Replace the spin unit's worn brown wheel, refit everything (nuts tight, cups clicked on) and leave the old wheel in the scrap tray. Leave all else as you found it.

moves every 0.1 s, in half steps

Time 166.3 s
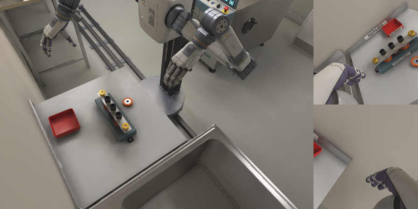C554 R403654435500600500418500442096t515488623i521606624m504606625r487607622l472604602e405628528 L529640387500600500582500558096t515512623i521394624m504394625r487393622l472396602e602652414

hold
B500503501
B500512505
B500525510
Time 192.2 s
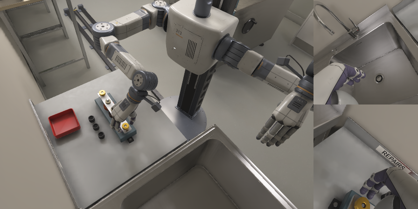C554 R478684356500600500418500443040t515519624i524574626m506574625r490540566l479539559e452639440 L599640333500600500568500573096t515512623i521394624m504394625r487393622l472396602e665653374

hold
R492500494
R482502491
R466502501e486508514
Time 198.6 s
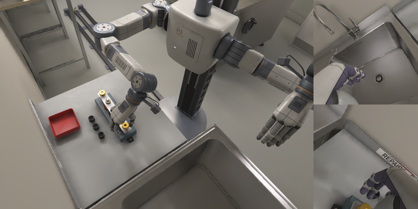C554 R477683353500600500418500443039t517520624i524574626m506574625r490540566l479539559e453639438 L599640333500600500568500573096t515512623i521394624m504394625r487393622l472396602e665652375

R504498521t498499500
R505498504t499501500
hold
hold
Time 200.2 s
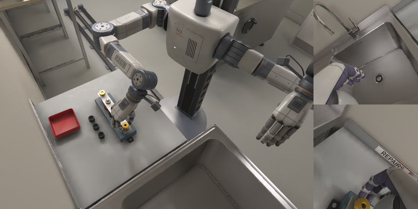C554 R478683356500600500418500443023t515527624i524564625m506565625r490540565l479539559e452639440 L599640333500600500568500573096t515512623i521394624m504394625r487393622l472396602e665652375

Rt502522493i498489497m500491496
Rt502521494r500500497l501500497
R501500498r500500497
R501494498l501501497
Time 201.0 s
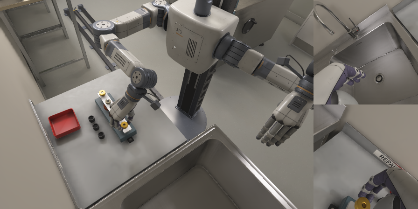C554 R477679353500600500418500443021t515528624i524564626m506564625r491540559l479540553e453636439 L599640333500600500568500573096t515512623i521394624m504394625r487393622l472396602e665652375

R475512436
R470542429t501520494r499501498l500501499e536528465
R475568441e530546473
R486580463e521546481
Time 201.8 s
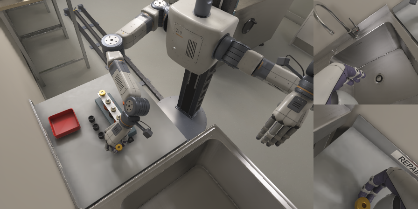C554 R471701339500600500418500443021t514528624i524564626m506565625r490543556l478541551e461648431 L599640333500600500568500573096t515512623i521394624m504394625r487393622l472396602e665652375

hold
hold
hold
R500500500t501510498i499495499m500495499
R500502500t499500500i500499500m500499500
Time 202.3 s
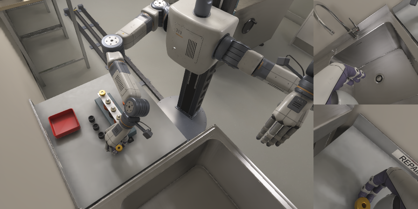C554 R471701339500600500418500443022t514527624i524564626m506565625r490543556l478541551e461649431 L599640333500600500568500573096t515512623i521394624m504394625r487393622l472396602e665653375

Rt500498500i500502500m500502500
R500500500t500496500i500504500m500504500
R500490500t501493500i500511500m500509500r500499502l500499501
R499474502t501493500i500509500r500497503l501497503
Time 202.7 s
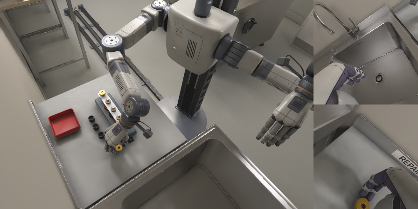C554 R471700339500600500418500443035t515521624i524572626m506571625r490542557l478541552e461648431 L599640333500600500568500573096t515512623i521394624m504394625r487393622l472396602e665653375

R500448503t501497500i500505500r500498506l500498505
R498426506m500501500r500499504l500499503
R494414521r500500503l500500502
R484416541r500500502l501500502
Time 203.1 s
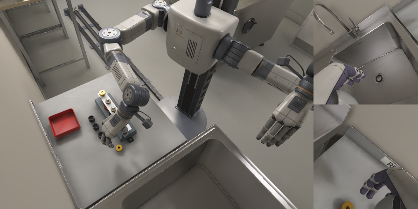C554 R470685342500600500418500443039t515520624i524574626m506574625r490540562l478539556e459641433 L599640333500600500568500573096t515512623i521394624m504394625r487393622l472396602e665653375

R474436564r500500502
R466458583r500500502e436484566
R463478596r500500502l500500502e431496578
R462492601r500500502e434504585
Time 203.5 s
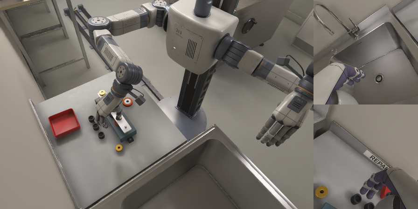C554 R463677359500600500418500443039t515520624i524574626m506574625r490540565l479539558e447636445 L599640333500600500568500573096t515512623i521394624m504394625r487393622l472396602e665653375

R461498602
R462500601l500500501
R461500602
R461500602
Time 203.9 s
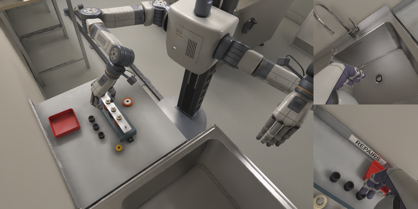C554 R456676378500600500418500443039t515520624i524574626m506574625r490540566l478539559e435637465 L599640333500600500568500573096t515512623i521394624m504394625r487393622l472396602e665652375

R461504599
R466512593
R475522570
R483530543
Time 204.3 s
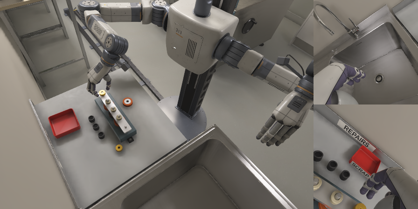C554 R449679398500600500418500443039t515520624i524574626m506574625r490540566l478539559e429639484 L599640333500600500568500573096t515512623i521394624m504394625r487393622l472396602e665652375

R493532518
R499530504
R500518500
hold
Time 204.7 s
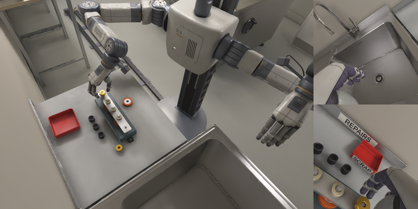C554 R448684399500600500418500443039t515520624i524574626m506574625r490540566l478539559e428642487 L599640333500600500568500573096t515512623i521394624m504394625r487393622l472396602e665652375

hold
hold
hold
R493502492
R483502489
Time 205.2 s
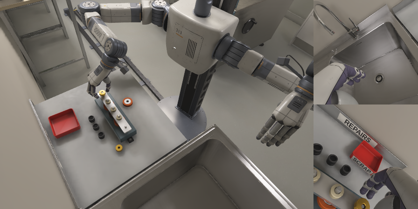C554 R447684398500600500418500443039t515520624i524574626m506574625r490540566l478539559e428642487 L599640333500600500568500573096t515512623i521394624m504394625r487393622l472396602e665652375

R467502499
R454500509
R451500494
R460500467t499508500
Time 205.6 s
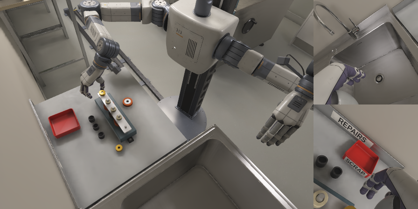C554 R439684398500600500418500443045t512514625i524574626m506574625r490540566l478539559e428642490 L599640333500600500568500573096t515512623i521394624m504394625r487393622l472396602e665652375

R489500450t501509500
R520500450t505509500
R547500471t507504500
R557500500t507499500
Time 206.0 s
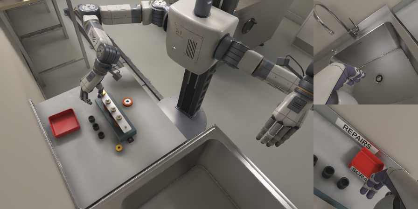C554 R443684390500600500418500443031t515528624i524574626m506574625r490540566l478539559e429642482 L599640333500600500568500573096t515512623i521394624m504394625r487393622l472396602e665652375

R539500531t505495500
R508500550t501493500
R475500547t498495501
R455500530t492495501
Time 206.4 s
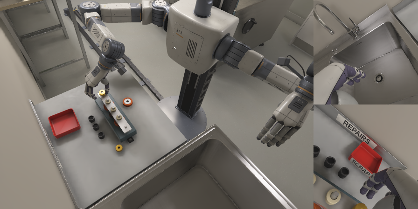C554 R444684398500600500418500443045t523514625i524574626m506574625r490540566l478539559e428642487 L600640333500600500568500573096t515512623i521394624m504394625r487393622l472396602e665652375

R449500500t490501500
R458500469t492508499
R486500450t497510499
R519500448t502510499
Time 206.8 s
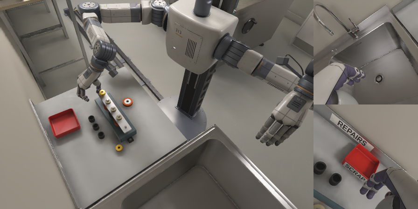C554 R438684393500600500418501443039t506520624i524574626m506574625r490540566l478539559e428642486 L599640333500600500568500573096t515512623i521394624m504394625r487393622l472396602e665652375

R546498468t506507500
R559500497t508501501
R540502530t507494502
R510502552t504490502
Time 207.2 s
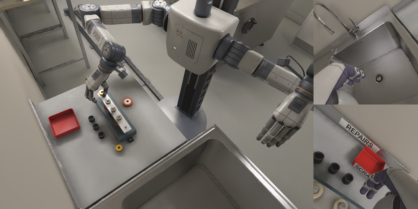C554 R447684393500600500418500443031t519528624i524574626m506574625r490540566l478539559e429642482 L600640332500600500568500573096t515512623i521394624m504394625r487393622l472396602e665652375

R475502550t500489501
R454502532t494491501
R448502501t491498500
R458502469t492506500
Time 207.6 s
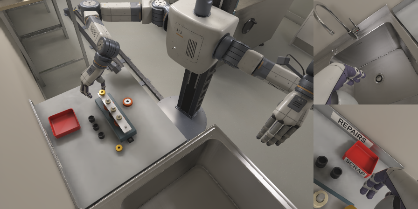C554 R439684398500600500418500443049t514510625i524574626m506574625r490540566l478539559e428642490 L599640333500600500568500573096t515512623i521394624m504394625r487393622l472396602e665652375

R486500450t496510499
R517500447t502512499
R545498467t508509500
R561500495t511502501
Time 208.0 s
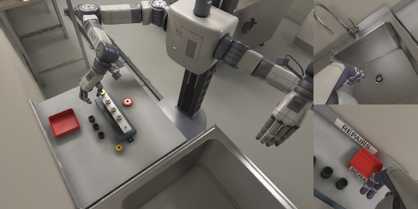C554 R443684390500600500418500443030t511530622i524574626m506574625r490540566l478539559e429642482 L599640333500600500568500573096t515512623i521394624m504394625r487393622l472396602e665652375

R543502530t509494502
R510502552t504491502
R475500550t501492501
R454502532t495494501
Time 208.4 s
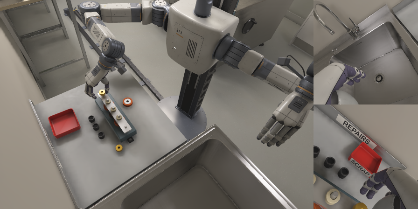C554 R444684398500600500418500443045t523515625i524574626m506574625r490540566l478539559e428642487 L600640333500600500568500573096t515512623i521394624m504394625r487393622l472396602e665652375

R447502498t492500500
R457500468t492507499
R487500449t497510499
R517500447t502511499
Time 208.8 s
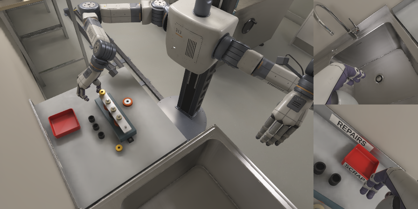C554 R438684393500600500418500443040t506519623i524574626m506574625r490540566l478539559e428642486 L599640333500600500568500573096t515512623i521394624m504394625r487393622l472396602e665652375

R546498468t507508500
R559500497t509501501
R543502530t508494502
R510502552t504490502
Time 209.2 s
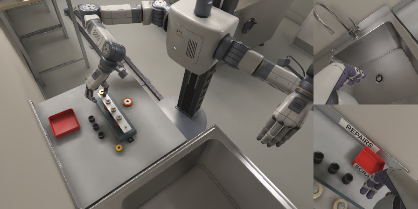C554 R447684394500600500418500443032t520527624i524574626m506574625r490540566l478539559e429642482 L600640332500600500568500573096t515512623i521394624m504394625r487393622l472396602e665652375

R475500550t500490501
R454502532t494492501
R447502498t491499500
R458500466t492506500
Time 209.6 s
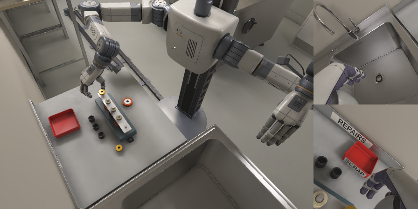C554 R439684398500600500418500443049t514510625i524574626m506574625r490540566l478539559e428642490 L599640333500600500568500573096t515512623i521394624m504394625r487393622l472396602e665652375

R486500450t496510499
R519500448t502511499
R546500468t507508500
R558500498t507500501
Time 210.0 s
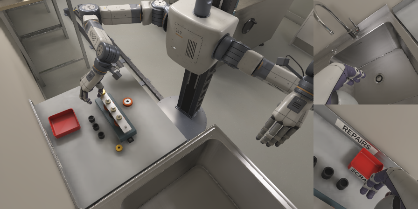C554 R443683390500600500418500443032t514527623i524574626m506574625r490540566l478539559e429642481 L599640332500600500568500573096t515512623i521394624m504394625r487393622l472396602e665652375

R539500531t505495501
R507500552t502494501
R475500547
R453502529t496498500
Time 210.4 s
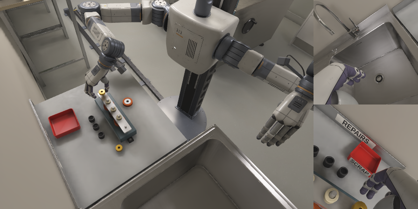C554 R444683399500600500418500443044t518515625i524574626m506574625r490540566l478539559e428642487 L599640333500600500568500573096t515512623i521394624m504394625r487393622l472396602e665652375

R450500495t496503500
R459500464t498506499
R492500450t500505500
R522500451
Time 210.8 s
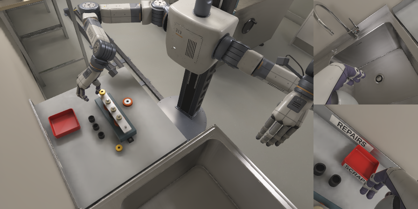C554 R438683393500600500418500443036t512523624i524574626m506574625r490540566l478539559e428643486 L599640333500600500568500573096t515512623i521394624m504394625r487393622l472396602e665652375

R545500472t503500500
R557502500
R542502534t501494501
R517500555
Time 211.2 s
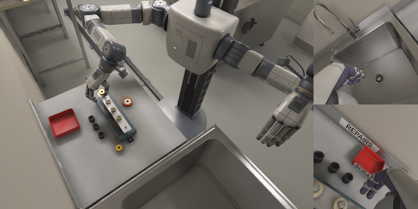C554 R447684394500600500418500443039t517521624i524574626m506574625r490540566l478539559e429642482 L599640333500600500568500573096t515512623i521394624m504394625r487393622l472396602e665652375

R506498546
R505498522t498499500
Rt499500500
hold
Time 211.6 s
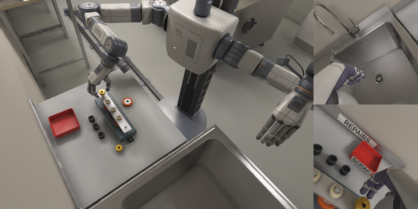C554 R448683399500600500418500443040t515519625i524574626m506574625r490540566l478539559e428642487 L599640333500600500568500573096t515512623i521394624m504394625r487393622l472396602e665652375

hold
hold
Rt500506500i500493500m500495500
hold
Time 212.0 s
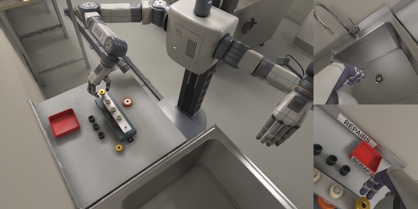C554 R448683399500600500418500443034t515522625i524571626m506571626r490540566l478539559e428642486 L599640333500600500568500573096t515512623i521394624m504394625r487393622l472396602e665652375

Rt500506500i500493500m500495500
Rt500505500i500493500m500495500
Rt500505500i500493500m500495500
Rt500503500i500497500m500494500
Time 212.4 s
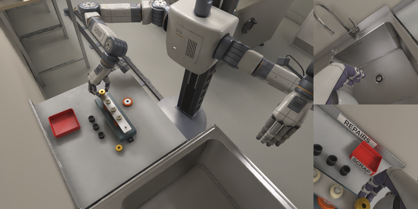C554 R448683399500600500418500443024t515526625i524564627m506566626r490540566l478539559e428642486 L599640333500600500568500573096t515512623i521394624m504394625r487393622l472396602e665652375

Rt500502499i499496499m500499499
Rt500510497i499493498m500496498r500500499l501500499
Rt501518495i498490497m500493497r500500497l501500497
Rt502522493i498487496m500491496
Rr500500497l501500497
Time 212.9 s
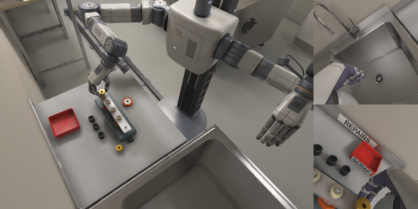C554 R448683399500600500418500443021t515528624i524563626m507565625r490540563l479539557e428642486 L599640333500600500568500573096t515512623i521394624m504394625r487393622l472396602e665652375

Rm499490497r500500497l501501497
R500496500
R500488500r500500497l500500498
R499478502m500490496r500500497l500500498
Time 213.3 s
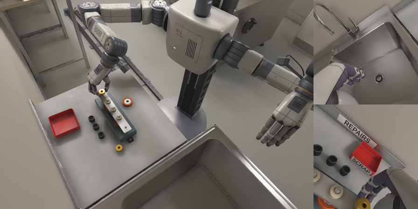C554 R448682399500600500418500443021t515528624i524563626m506565626r491540560l479540554e428642486 L599640333500600500568500573096t515512623i521394624m504394625r487393622l472396602e665652375

R489474507t501515496i498490497m500493497l500500498
R476480514r499501498l500501498
R453500526t501516496
R438526535t502518495i498489497m500492497l500501499
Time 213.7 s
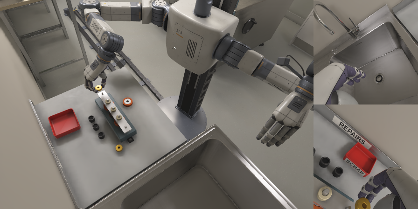C554 R443679402500600500418500443021t515528624i524563626m506565625r490541557l479540552e428641491 L599640333500600500568500573096t515512623i521394624m504394625r487393622l472396602e665652375

R442556533t502520494i498488496m500491496r500501499l500501499
R457576524t502522493
R477582512r500502499
R492572504l500501500
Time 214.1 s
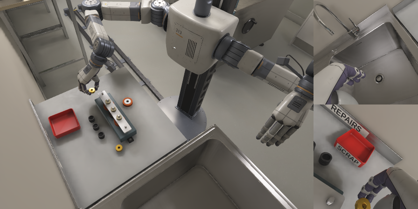C554 R433693407500600500418500443021t515528624i524562626m506564625r490542556l478541551e427647501 L599640333500600500568500573096t515512623i521394624m504394625r487393622l472396602e665652375

R499552502
R500532500
R502516501
hold
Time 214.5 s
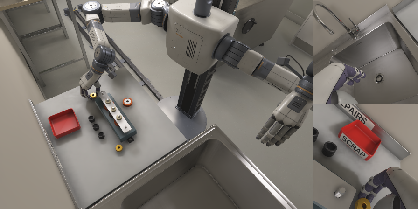C554 R433701407500600500418500443021t515528624i524562626m506564625r490543556l478542551e428651501 L599640333500600500568500573096t515512623i521394624m504394625r487393622l472396602e665652375

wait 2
Rt501511497i499494498m500496498
R498500499t499500500i500499500m500499500
Rt500498500i500502500m500502500
Rt500496500i500504500m500504500
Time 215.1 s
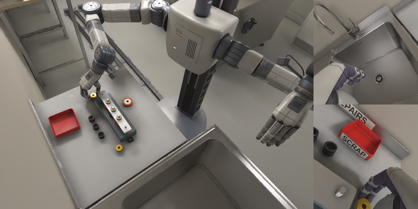C554 R433701407500600500418500443024t515525625i524564626m506565625r490543556l478542551e428651501 L599640333500600500568500573096t515512623i521394624m504394625r487393622l472396602e665652375

R502490501t501491500i500513500m500511500r500499502l500499501
R503474500t500488499i499515499m500512500r500497503l501498505e498480499
R503446497t500493500i499510499m500508500r500498506l500499503
R508422491r500499504l501499505
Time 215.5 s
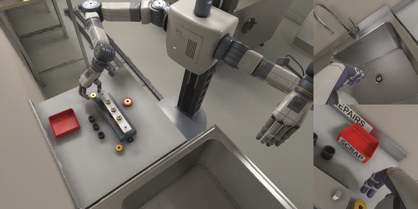C554 R433698407500600500418500443046t515516624i524577626m506577625r490540559l478540554e428647501 L599640333500600500568500573096t515512623i521394624m504394625r487393622l472396602e665653375

R525414476l500499504
R540420460r500500502
R555442442r500500502l500499502
R569464427r500500502
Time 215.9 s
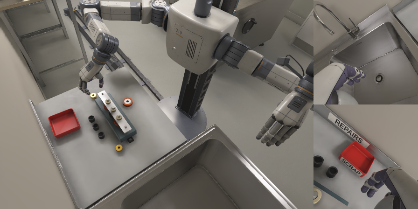C554 R441680399500600500418500443048t515515625i523578625m506578625r490540563l478539558e428641490 L599640333500600500568500573096t515512623i521394624m504394625r487393622l472396602e665653375

R577482421r500500502l501500501
R576492422r500500502
R572504427r500500502
R563518435
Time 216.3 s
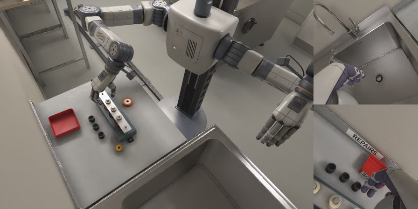C554 R457678383500600500418500443048t515515625i523578625m506578625r490540565l479539559e433638468 L599640333500600500568500573096t515512623i521394624m504394625r487393622l472396602e665653375

R542534457
R520546478
R505542494
R501532498
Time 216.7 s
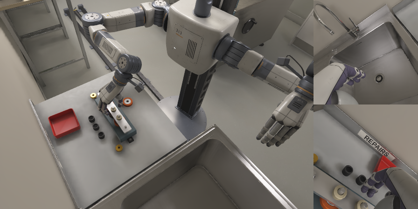C554 R463686377500600500418500443048t515515625i523578625m506578625r490540566l479539559e437642461 L599640333500600500568500573096t515512623i521394624m504394625r487393622l472396602e665653375

R502518501
hold
R500500500
hold
hold
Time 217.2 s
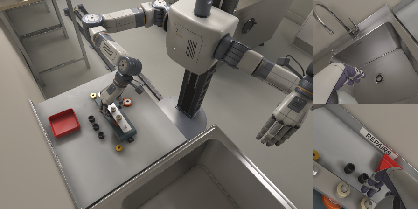C554 R463688377500600500418500443048t515515625i523578625m506578625r490540566l479539559e436643461 L599640333500600500568500573096t515512623i521394624m504394625r487393622l472396602e665653375

Rt500506500i500495500m500495500
hold
Rm500495500
Rt500505500i500496500m500495500
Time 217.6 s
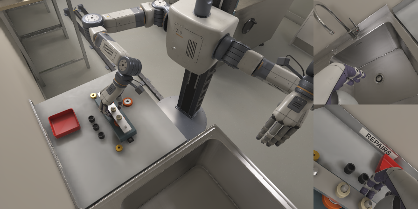C554 R463688377500600500418500443037t515521625i523573625m506572625r490540566l479539559e436643461 L599640333500600500568500573096t515512623i521394624m504394625r487393622l472396602e665653375

Rt500505500i500496500m500495500
Rt500505500i500496500m500495500
Rt500500499i500496500m500500499
Rt501509498i500497499m500496498r500500499
Rt501518495i500494498m499492497r500500497l500500498
Rt502525494i499491498m499489497
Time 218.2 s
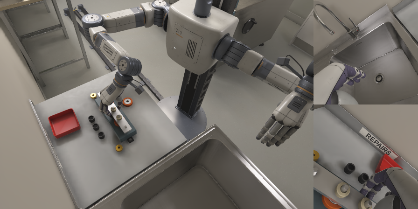C554 R463688377500600500418500443032t515523624i524570625m506570625r490540565l479539559e436643461 L599640333500600500568500573096t515512623i521394624m504394625r487393622l472396602e665653375

Rt502523494r500500497l501500497
Rr500500497
R497496500t502521494r500500497l501501498
R497486500r500500497l500500498
